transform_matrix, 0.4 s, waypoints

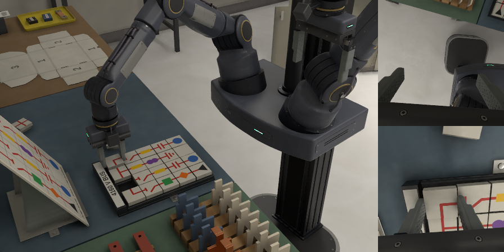R 601 -96 42, 0 1 -100, -99 16 0, 47. L 282 322 395, 0 0 -100, 0 -100 0, 110. Base. Camera 1010 849 850, -48 -66 -57, -80 60 -4
right matrix: -0.160 -0.987 -0.002 0.601 -0.987 0.160 0.009 -0.096 -0.009 0.004 -1.000 0.042; gripper: 0.047
left matrix: 1.000 0.000 -0.002 0.282 0.000 -1.000 -0.001 0.322 -0.002 0.001 -1.000 0.395; gripper: 0.110
base: 0.000 0.000 0.000

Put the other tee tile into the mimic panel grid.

right matrix: -0.152 -0.988 -0.002 0.602 -0.988 0.152 0.010 -0.096 -0.009 0.003 -1.000 0.042; gripper: 0.062
left matrix: 1.000 0.000 -0.001 0.282 0.000 -1.000 0.000 0.322 -0.001 0.000 -1.000 0.395
